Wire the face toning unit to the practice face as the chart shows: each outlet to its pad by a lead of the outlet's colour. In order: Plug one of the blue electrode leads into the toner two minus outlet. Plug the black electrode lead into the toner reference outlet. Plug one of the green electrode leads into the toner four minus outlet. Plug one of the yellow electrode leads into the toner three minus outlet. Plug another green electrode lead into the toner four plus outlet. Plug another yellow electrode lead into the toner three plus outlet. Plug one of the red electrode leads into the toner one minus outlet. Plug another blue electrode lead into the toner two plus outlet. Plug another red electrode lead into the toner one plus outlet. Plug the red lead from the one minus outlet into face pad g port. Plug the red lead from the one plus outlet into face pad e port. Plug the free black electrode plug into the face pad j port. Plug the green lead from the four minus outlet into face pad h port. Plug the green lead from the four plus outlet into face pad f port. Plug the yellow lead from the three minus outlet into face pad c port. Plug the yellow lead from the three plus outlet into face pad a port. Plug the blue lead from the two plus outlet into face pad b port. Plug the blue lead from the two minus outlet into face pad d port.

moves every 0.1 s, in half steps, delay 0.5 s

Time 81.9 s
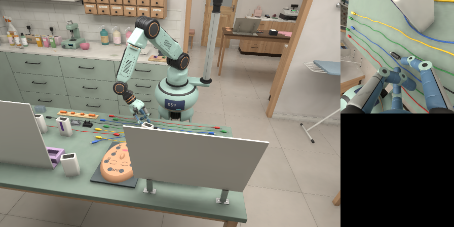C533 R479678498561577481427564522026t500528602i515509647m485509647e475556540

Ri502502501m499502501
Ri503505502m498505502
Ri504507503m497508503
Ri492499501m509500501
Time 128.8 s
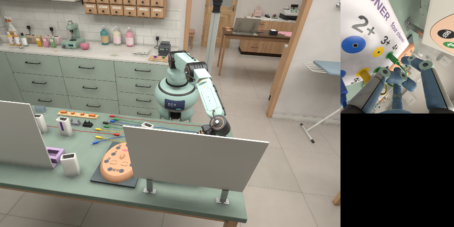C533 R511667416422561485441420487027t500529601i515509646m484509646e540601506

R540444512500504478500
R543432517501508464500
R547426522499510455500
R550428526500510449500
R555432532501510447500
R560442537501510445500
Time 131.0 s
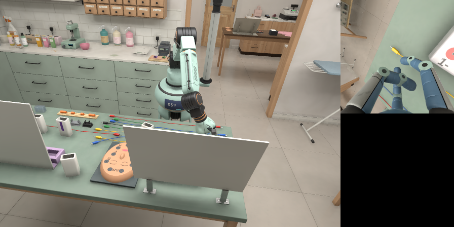C533 R563669443553584490417554513026t500529602i515508646m485509646e524564519

R502506500
hold
hold
hold
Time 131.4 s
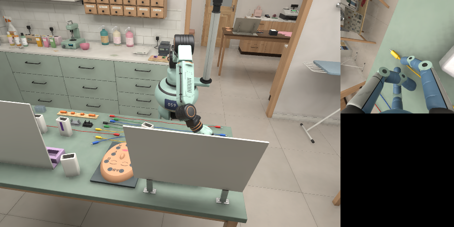C533 R565678443563577487425564515026t500529602i515508646m485509646e522570515

R513512498
R525524499500498500500
R525526499
R517520497
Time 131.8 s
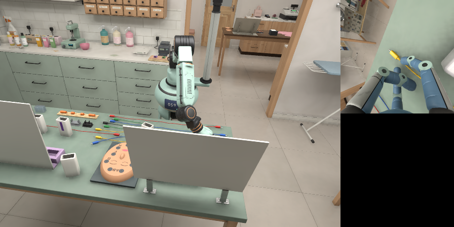C533 R566680444563577487425564516026t500529602i515508646m485509646e522571514

R509512498
Ri501501501m500501501
Ri502503502m500503502
Ri502505503m500505503
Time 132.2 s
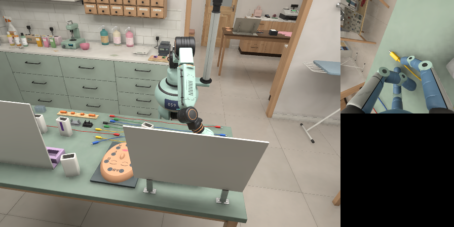C533 R568682444563577487425564515026t500529602i515508646m485509646e524573513

Ri491497500m511498500
Ri481491488m520492488
Rm518492488
Ri487496491m511496492
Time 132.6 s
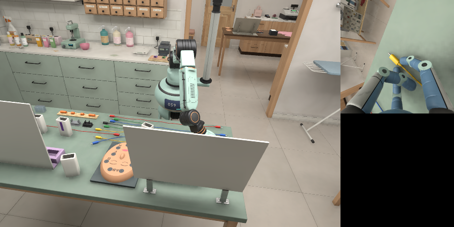C533 R570685443563577487425564515024t500528602i514507646m485507646e525575512

Ri489500494m510500495
hold
Ri490500495
hold
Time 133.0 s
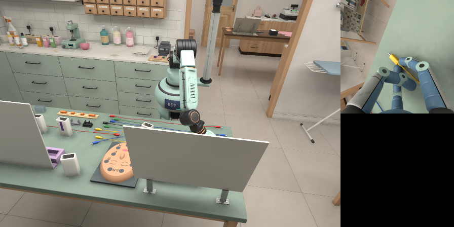C533 R570685443563577487425564515016t500529602i509504646m492505646e525575512

hold
hold
hold
hold
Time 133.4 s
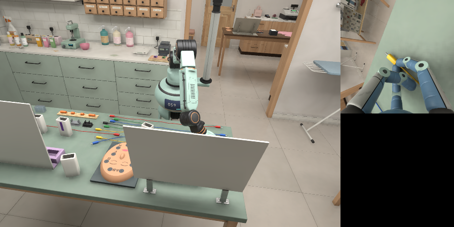C533 R571685443563577487425564515013t500529602i508501643m492502643e525575512

R494476501499500504500
R488450500500498510500
R484426499499492524500
R481414494496490538500
R476410489494488548500
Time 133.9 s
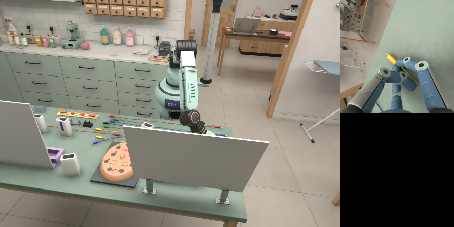C533 R571685443563577487425564515013t500529602i508502643m492502643e525575512

R473408484495486554500
R469410479495486554500
R466412475495488554500
R463418470495488554500
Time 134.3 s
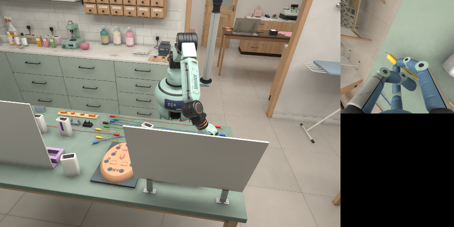C533 R568674443554584489417555512013t500529602i508502643m492502643e526568516

R458424467495488556500
R449432461495488556500
R442446455495488556500
R437470450495486556500
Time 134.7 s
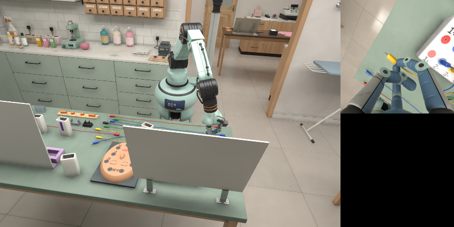C533 R561654439520597489402520501013t500528602i508502643m493502643e531558524

R433496448495486556500
R435526450495486556500
R442550455495486556500
R452570464495486554500
